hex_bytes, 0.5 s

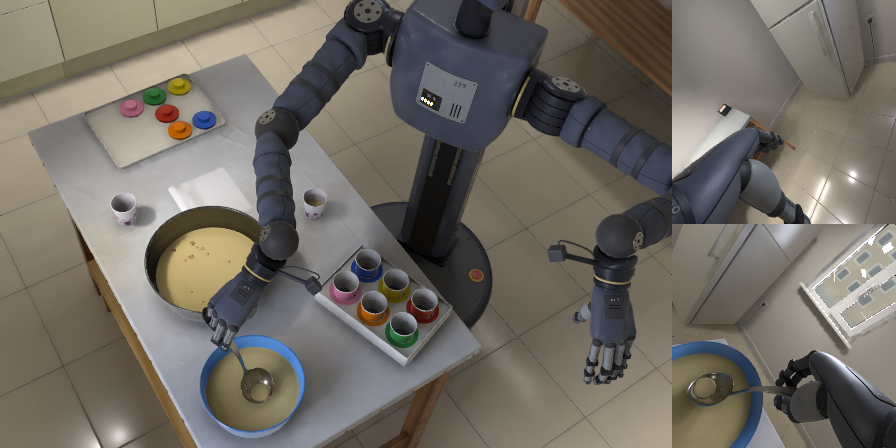R -108 1333 700, -26 96 -11, -50 -24 -83, 5, tips 15 41 124, 24 65 125, 7 57 125, -10 41 61, -21 41 55. L 530 1185 626, 0 100 0, -3 0 100, 96, tips 15 12 123, 21 -106 124, 4 -106 125, -13 -107 122, -28 -104 102. Base. Camera 1522, 6 80 59, 100 -8 0

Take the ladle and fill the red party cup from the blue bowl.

7DE7849F37DF93F833FFF800800800800800800800800800800800800800800800800800800800800800000800800800800800800800800800800800800800800800800800800
